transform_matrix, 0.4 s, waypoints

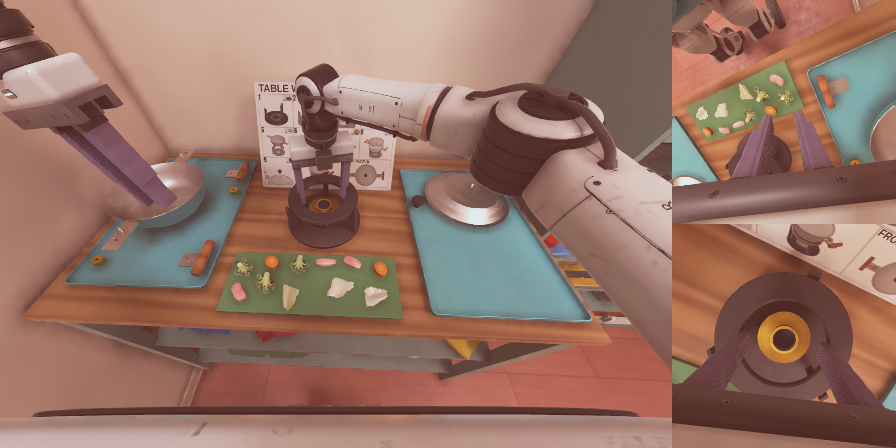R 581 33 95, 9 2 -100, 22 -98 0, 94. L 395 272 263, -4 -20 -98, 31 93 -20, 30. Base. Head 0 50. Camera 147 0 495, 64 0 -77, 0 -100 0
right matrix: 0.971 0.219 0.090 0.581 0.219 -0.976 0.017 0.033 0.092 0.003 -0.996 0.095; gripper: 0.094
left matrix: -0.951 0.307 -0.039 0.395 0.308 0.930 -0.199 0.272 -0.025 -0.202 -0.979 0.263; gripper: 0.030
base: 0.000 0.000 0.000
head: -0.001 0.873

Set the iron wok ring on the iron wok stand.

right matrix: 0.972 0.220 0.082 0.579 0.219 -0.975 0.021 0.033 0.085 -0.002 -0.996 0.095; gripper: 0.084
left matrix: -0.963 0.270 -0.024 0.425 0.271 0.959 -0.081 0.282 0.001 -0.085 -0.996 0.243; gripper: 0.027
